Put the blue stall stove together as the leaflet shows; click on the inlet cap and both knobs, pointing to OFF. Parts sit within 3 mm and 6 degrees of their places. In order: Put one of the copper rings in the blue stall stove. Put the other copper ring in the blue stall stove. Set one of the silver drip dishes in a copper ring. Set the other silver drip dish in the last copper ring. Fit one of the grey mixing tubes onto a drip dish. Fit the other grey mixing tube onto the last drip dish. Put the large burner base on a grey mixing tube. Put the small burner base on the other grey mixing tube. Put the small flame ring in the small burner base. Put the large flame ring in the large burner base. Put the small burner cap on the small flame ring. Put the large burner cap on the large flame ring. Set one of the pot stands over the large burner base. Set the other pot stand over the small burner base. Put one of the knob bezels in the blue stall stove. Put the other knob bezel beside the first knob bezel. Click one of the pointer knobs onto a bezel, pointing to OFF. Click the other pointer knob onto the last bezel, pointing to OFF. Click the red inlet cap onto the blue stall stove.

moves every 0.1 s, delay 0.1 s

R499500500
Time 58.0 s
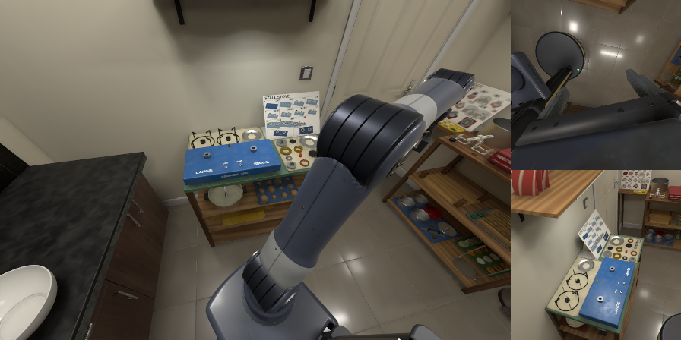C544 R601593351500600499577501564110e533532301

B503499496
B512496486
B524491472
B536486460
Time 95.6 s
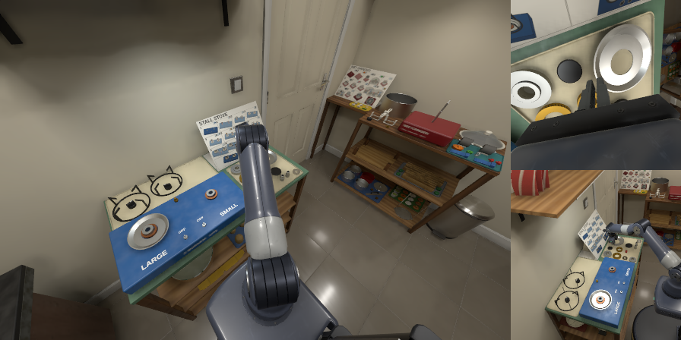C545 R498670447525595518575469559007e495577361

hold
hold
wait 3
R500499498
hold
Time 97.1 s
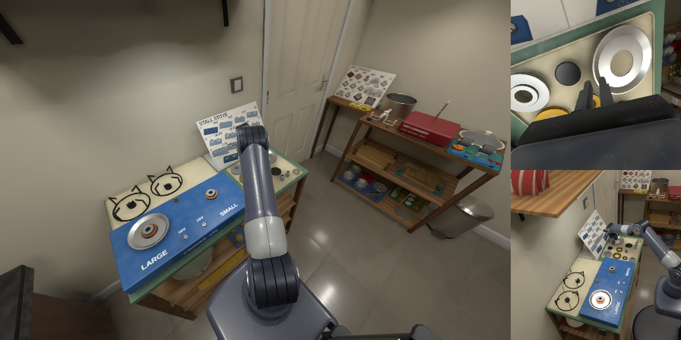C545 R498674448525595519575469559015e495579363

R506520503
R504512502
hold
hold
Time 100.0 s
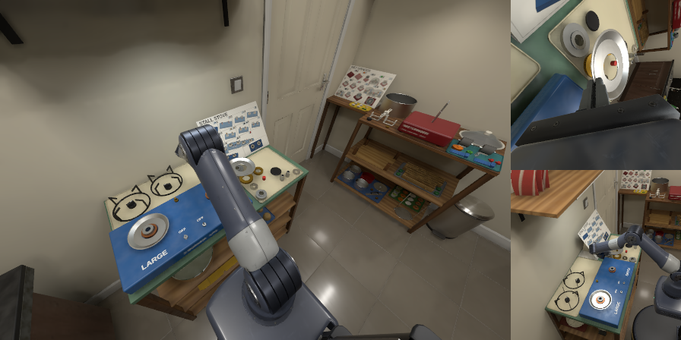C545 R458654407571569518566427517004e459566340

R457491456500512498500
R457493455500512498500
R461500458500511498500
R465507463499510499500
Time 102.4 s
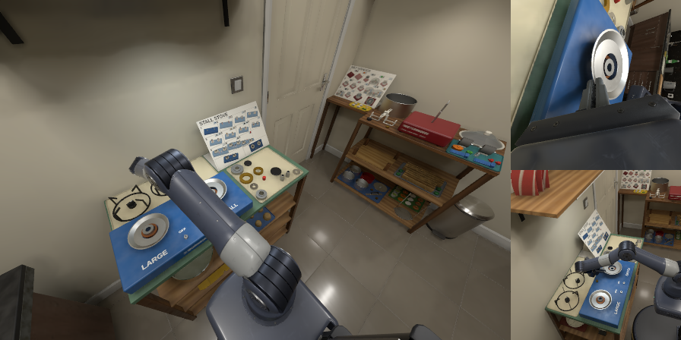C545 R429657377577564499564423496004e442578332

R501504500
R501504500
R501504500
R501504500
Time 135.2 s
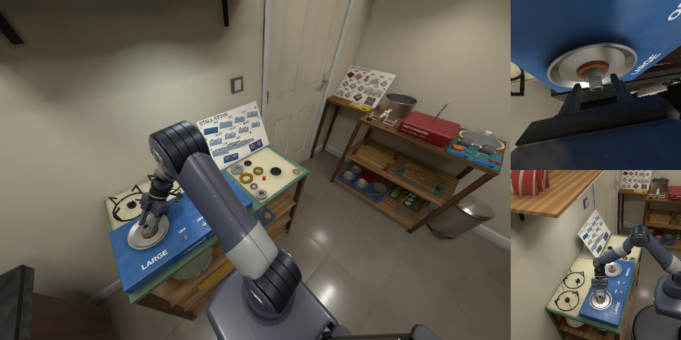C544 R392657330463571440585499447064e458555326

hold
R501500500
hold
hold
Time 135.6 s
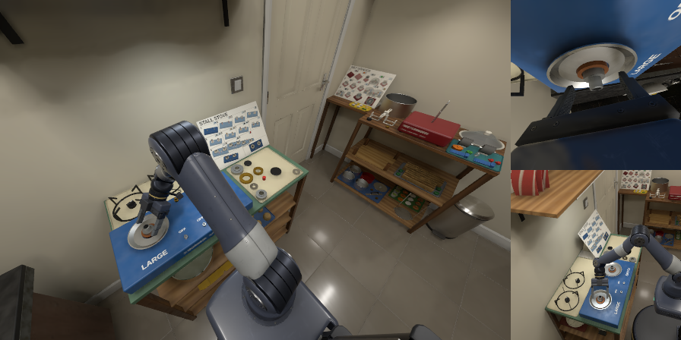C544 R392658330463571440585499447084e458555326

R503498501500499500500
R508493507501496500500
R515488516503490499500
R527487528506482498500
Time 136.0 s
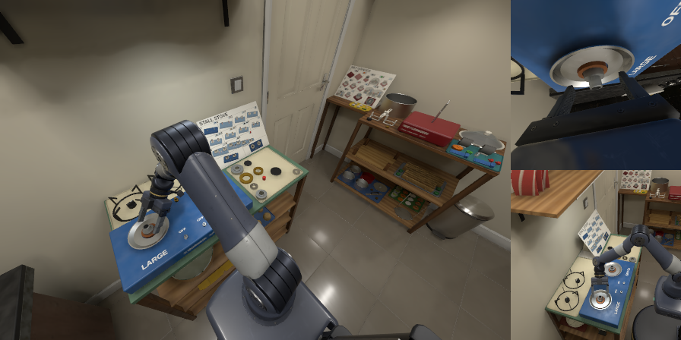C544 R395655334468572439588500453084e459554327

R537487540509475497500
R542489547511472497500
R544491550511470497500
R544492551511470498500
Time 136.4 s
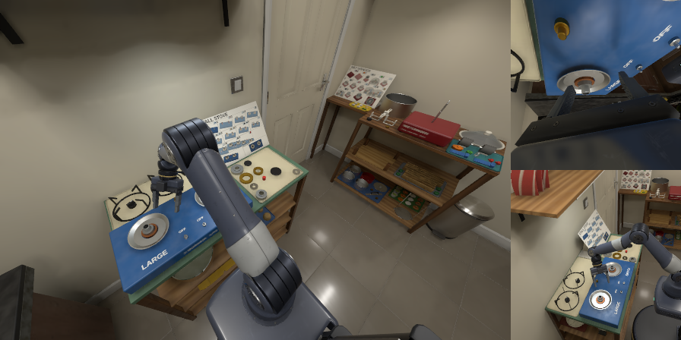C545 R412650353495582443600501492084e462557332

R544493551512470500500
R544495553512469502500
R542499552511469502500
R542504553511469503500
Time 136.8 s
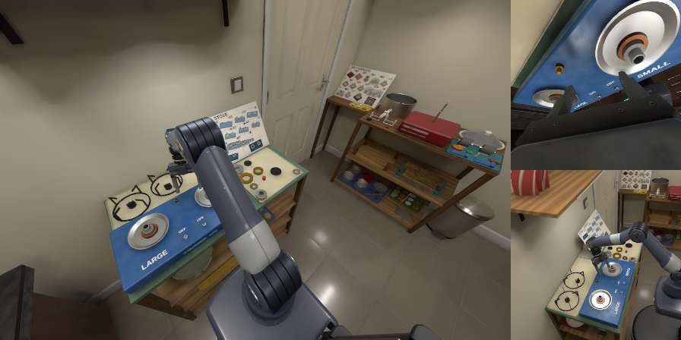C545 R430648376515590460593501536084e466558338

R540508552511470505500
R540510553510470507500
R540511553509469507500
R540511553508469508500
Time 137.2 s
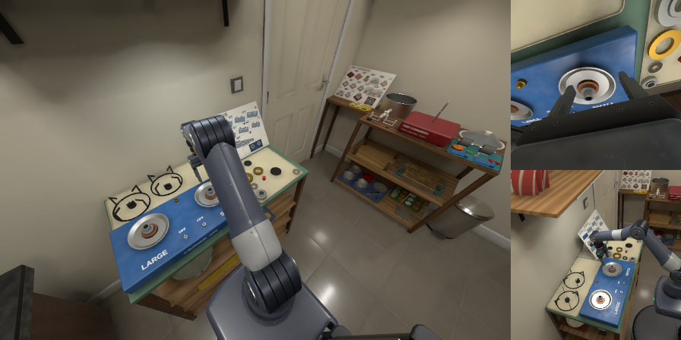C545 R447653399519596481568501574084e473560343

R537511551508470509500
R537512551507470510500
R535515549505471510500
R532524544504473510500
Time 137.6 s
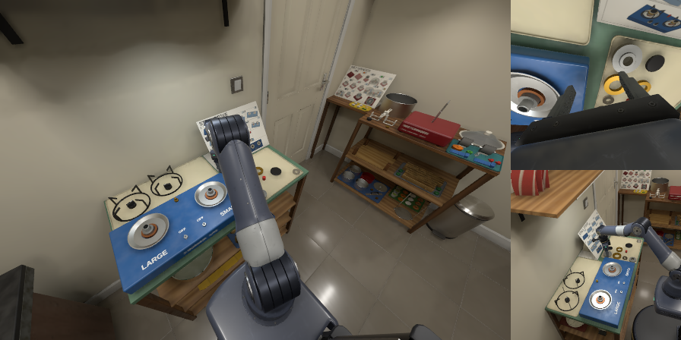C545 R463658421510599496529501596084e483564351

R526530535503478508500
R518527525502484506500
R511518515501490504500
R505508506
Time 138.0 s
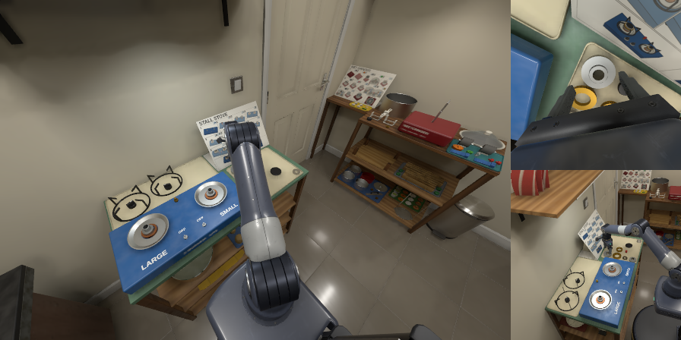C545 R471669433501600499504501600084e488573359

hold
hold
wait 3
R499499499
hold
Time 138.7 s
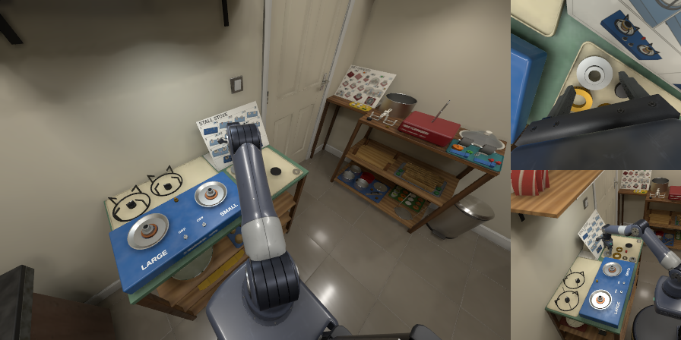C545 R472670433500600500504500600084e489574359

hold
hold
R501509499500504500500
R500519498500507500500
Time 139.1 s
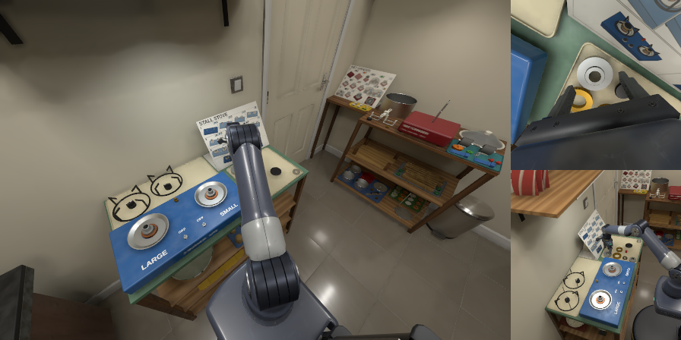C545 R471671433500600500506500600084e488575360

R500522499500506500500
R500519499
R500511499501501500500
hold
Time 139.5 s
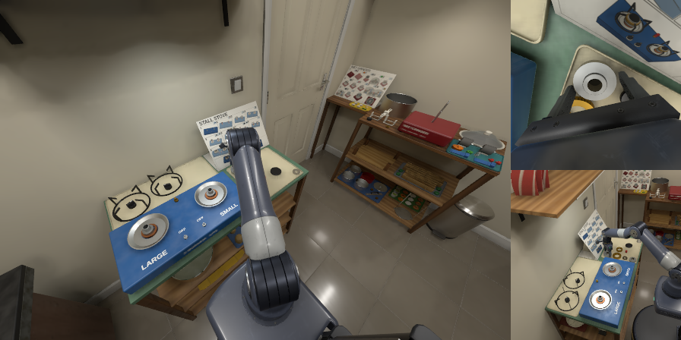C545 R471680433500600500512500599084e488579361

R501499499
R501499500
R500499500500500500480
R500499499
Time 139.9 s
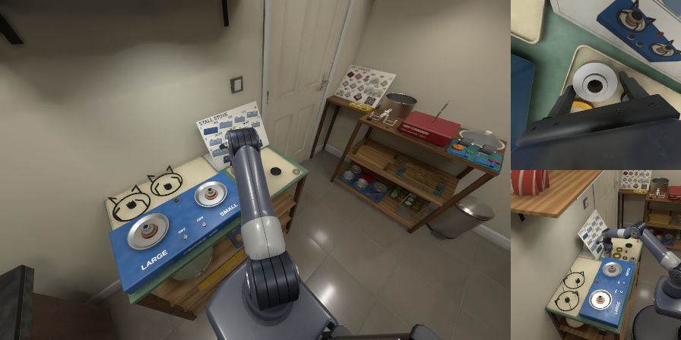C545 R471680433501600500512500599078e488579361

hold
hold
R501497499
R500489498
R498477496
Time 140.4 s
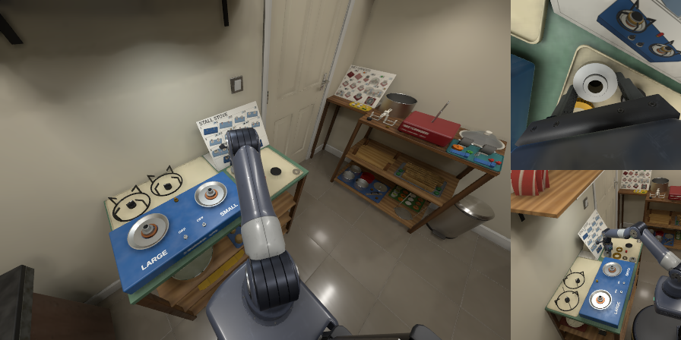C545 R471679433501600500512500599073e488577361

R492464488
R485454479
R477454469500501500500
R471462461
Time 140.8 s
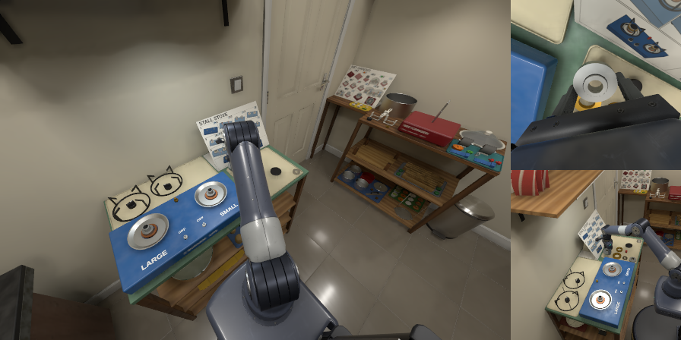C545 R466663427500600501512499599073e486564352

R466472456
R465482453
R464486450
R462486449499501500500
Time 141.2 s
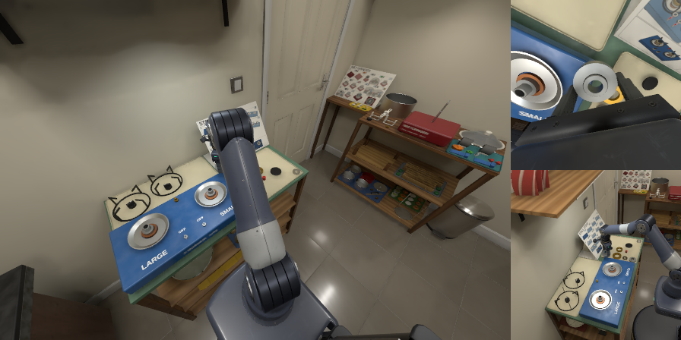C545 R451652407501600500513500599073e480551337

R463487451
R463488450
R463491450500500501500
R462495449500501501500
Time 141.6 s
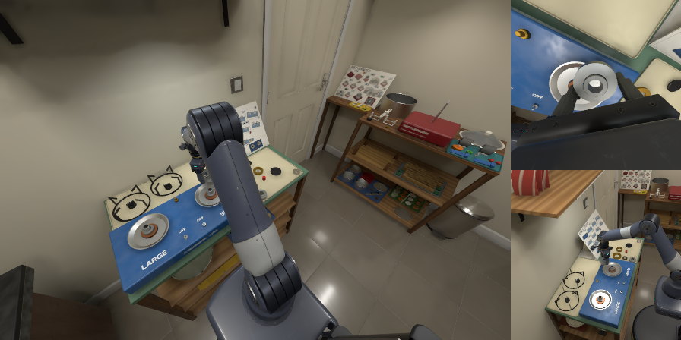C545 R435647386501600500514500599073e475544325

R462498449
R462499449
R463499451
R463499451499501500500
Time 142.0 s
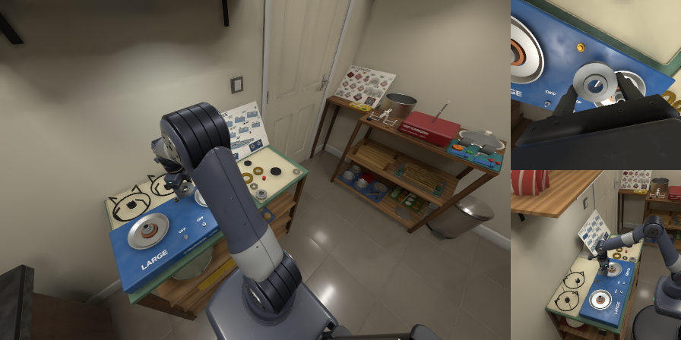C544 R418647364501600501514499599073e469541314

R463499450
R463500450
R466504454
R470507460
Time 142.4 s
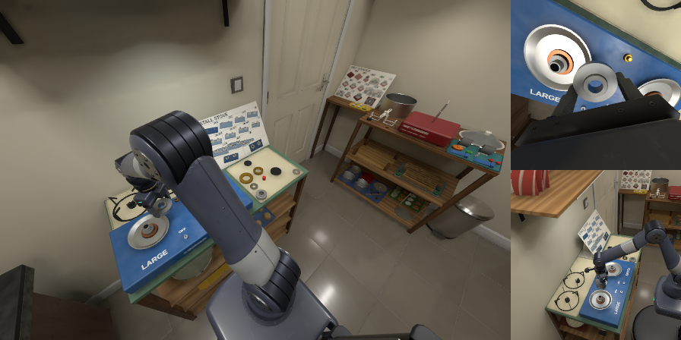C544 R402647343501600500515500599073e462542306

R478508471500501501500
R487507481
R494504491
R499500498
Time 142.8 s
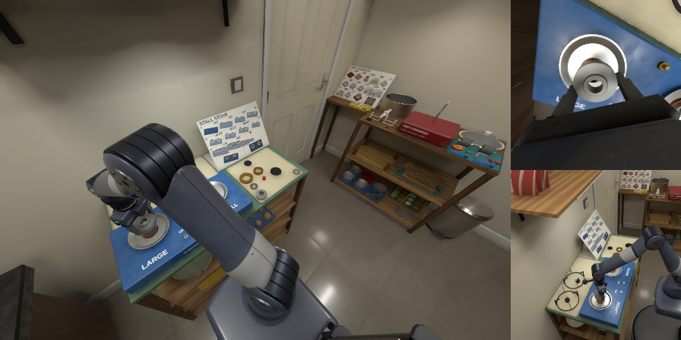C544 R393651331501600501516499599073e457544303

R501499500
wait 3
R502499501
hold
R502499501
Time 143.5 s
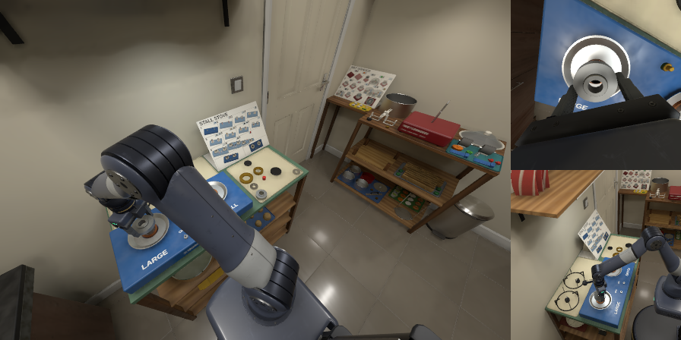C544 R393651331501600500516500599073e457544303

hold
hold
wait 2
R501502499
R501504499
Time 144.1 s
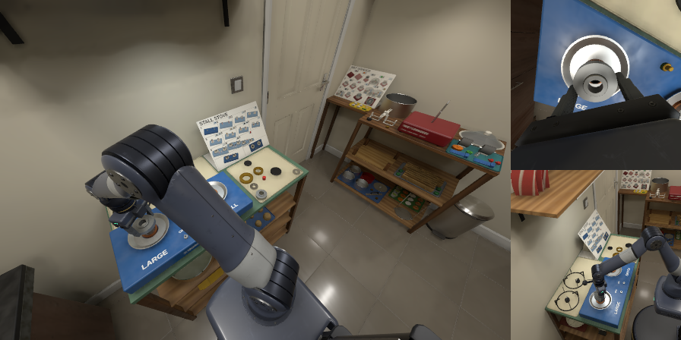C544 R393651331501600500516500599073e457544303

R501505500
R501504500
R502505500
R502505500
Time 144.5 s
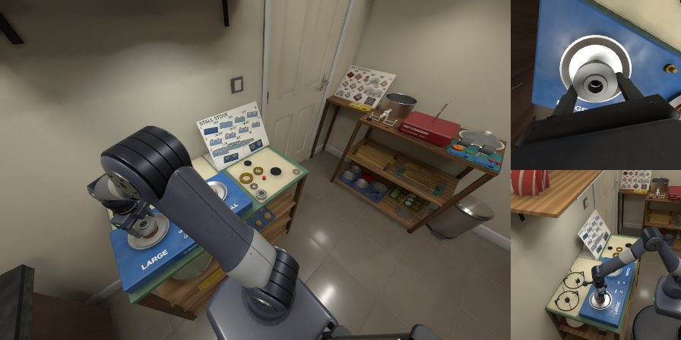C544 R393654331501600500516500599073e456545304

R501504500
R501504500
R501504500
R501504500
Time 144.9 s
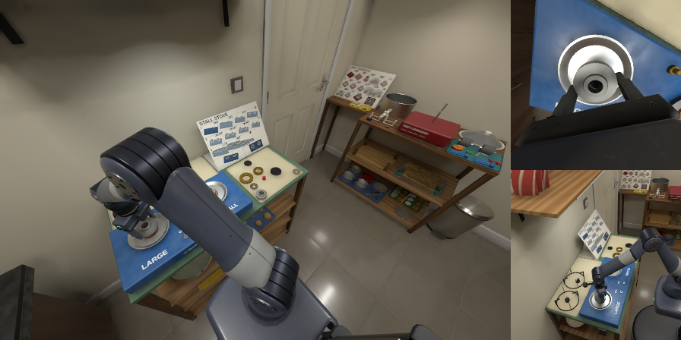C544 R393657331501600500516500599073e455546304

R501504500
R502503500
hold
hold
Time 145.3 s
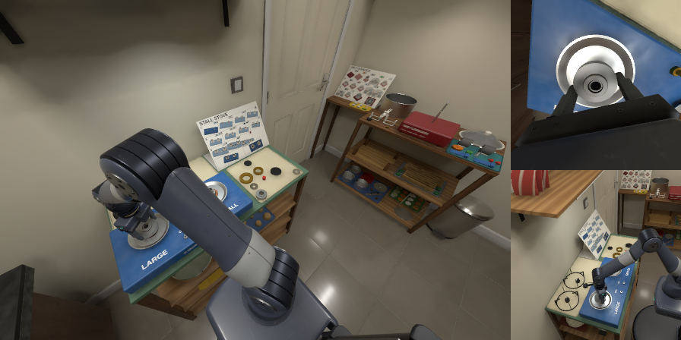C544 R393658331501600500516500599073e454547304

R501500500500500500513
hold
hold
hold
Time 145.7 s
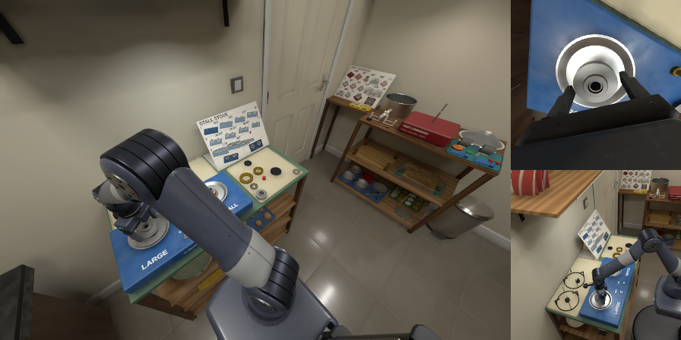C544 R393658331501600500516499599086e454547304

R501494500
R502485500
R507477503500501500500
R515475507500504500500
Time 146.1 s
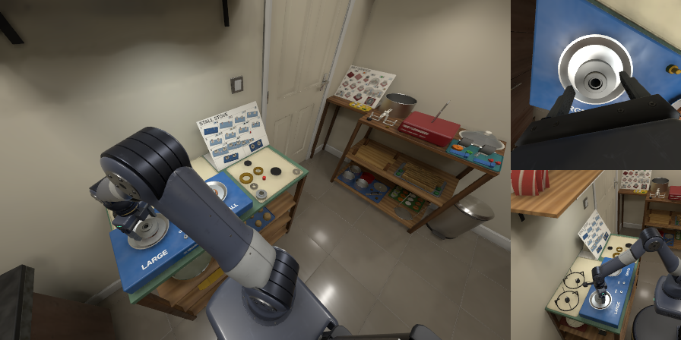C544 R394653332501600500517499599086e457544303

R527481513500507500500
R539491519500511500500
R548499524500513500500
R552503526500514500500
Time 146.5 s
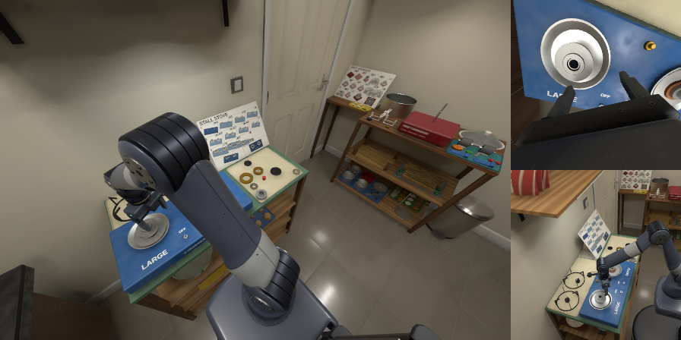C544 R409648339501600500531500595086e468538305

R554504526500515500500
R554504527500515500500
R554504527500515500500
R554505526500515499500
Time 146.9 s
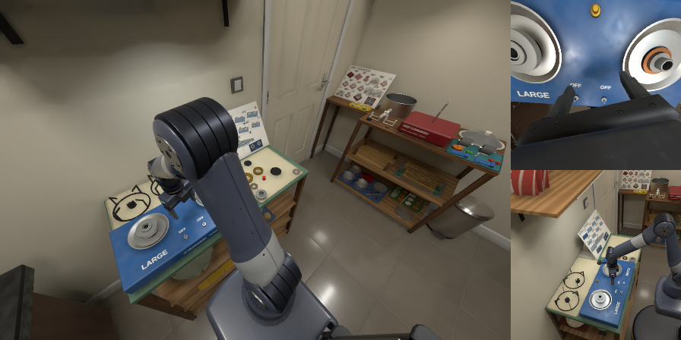C544 R436650352500600499555500584086e479535308

R555505527500515499500
R553505527500514500500
R553505526501514500500
R553504527501515499500
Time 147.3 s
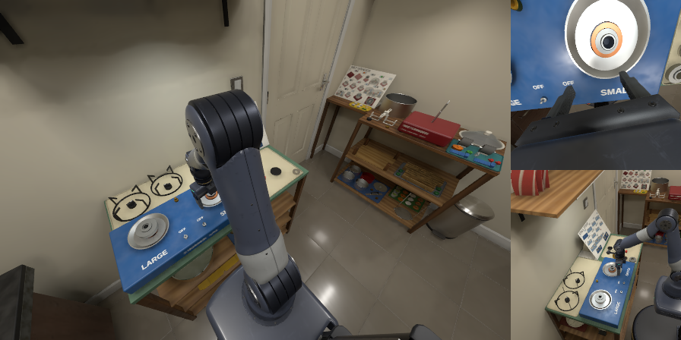C544 R456652363499600499570501571086e488533312

R554505527500515499500
R555506528500515499500
R553506527501515499500
R553507527501514499500
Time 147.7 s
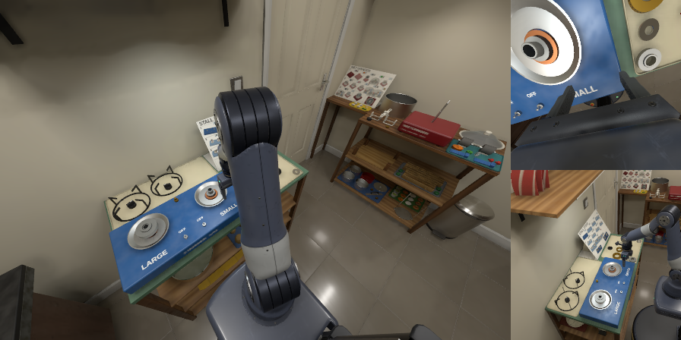C545 R479655374500600499584500554086e496535318

R551509526500514499500
R546510524500513500500
R537513519500510500500
R528520514501507499500
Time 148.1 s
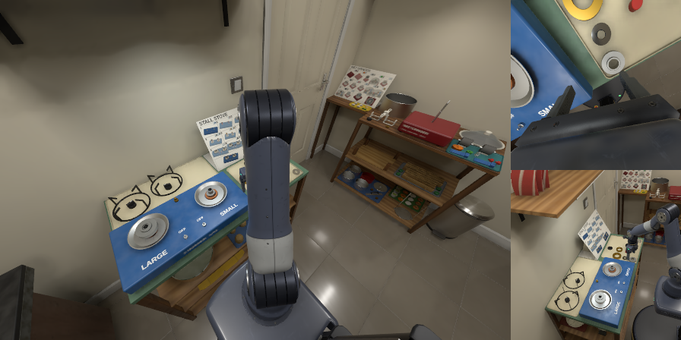C545 R499660384499600499593501537086e503538327

R518523510501505499500
R512520507500504499500
R508513504
R503506501
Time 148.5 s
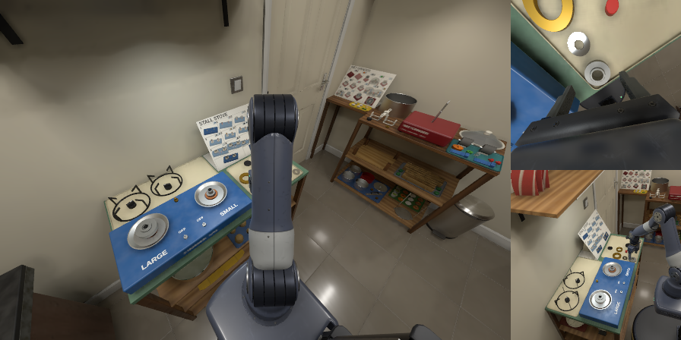C545 R505668387500600499595500531086e506543334

R501501500501500500500
hold
R500499499
R500500499500500500476
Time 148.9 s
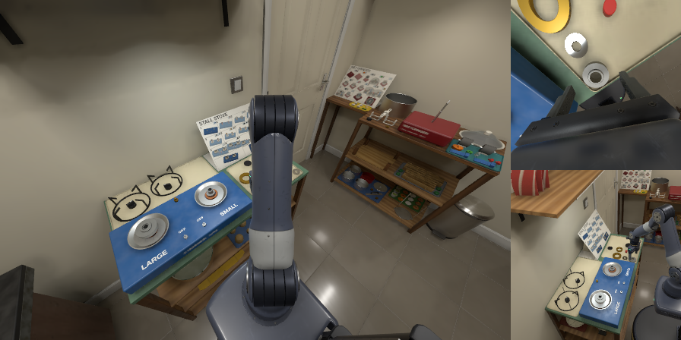C545 R505668387500600500595500531086e506543334

hold
hold
hold
hold
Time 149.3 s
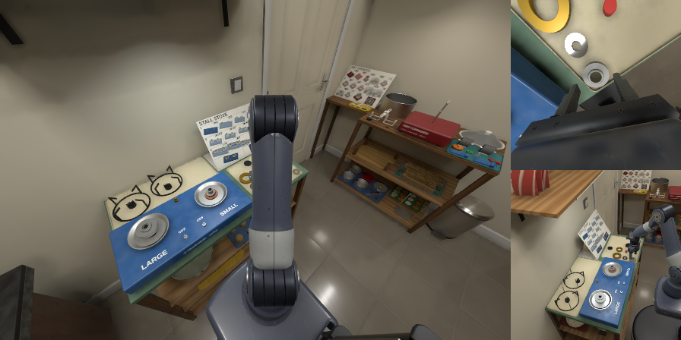C545 R505669387500600500595500531062e506543334

hold
R500499500500503500500
R500500500500507500500
R500501501500514500500
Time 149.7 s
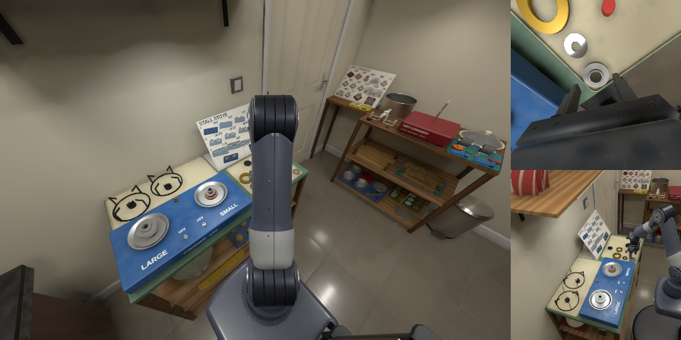C545 R505669387500600500596500527062e506543335

R500501502500521500500
R500502503500523500500
R500504503500520500500
R500509502500514500500
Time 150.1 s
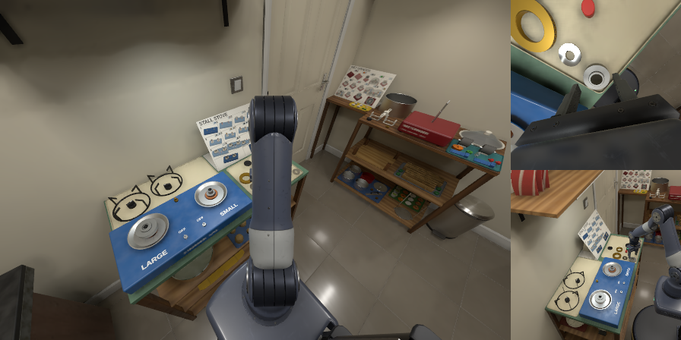C545 R505670388500600499600500495062e506544336

R501517500500508500500
R501521499
R500520499
R500513500
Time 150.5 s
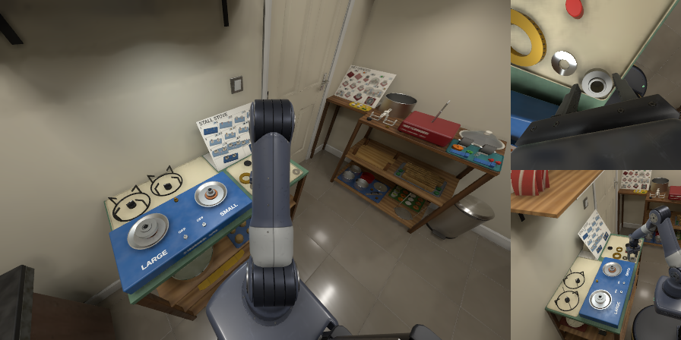C545 R505678388500600499599500488062e506549341

R500506500
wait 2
R500499499
hold
R500499499
R499499498
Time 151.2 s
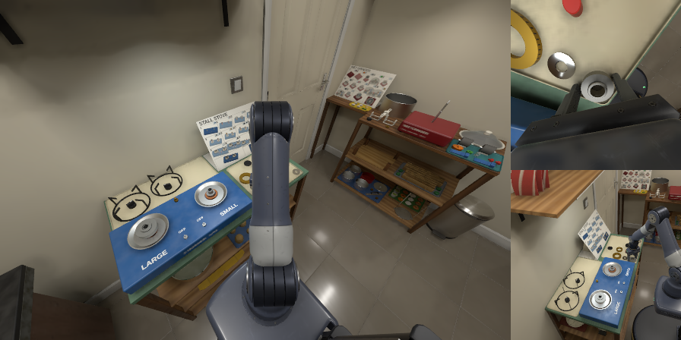C545 R505679388500600499599500489062e506550342

hold
hold
hold
R500500500501501500483
hold
